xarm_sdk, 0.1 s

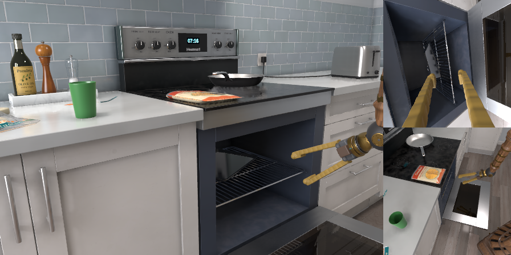R 890 144 145, 58 58 -57, -40 -41 -82, 80. Camera -234 379 575, 96 16 -24, 16 -99 -3
arm.set_servo_cartesian([889.7, 143.6, 144.5, -124.8, -0.2, -44.9])
arm.set_gripper_position(487)

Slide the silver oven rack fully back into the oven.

finish()
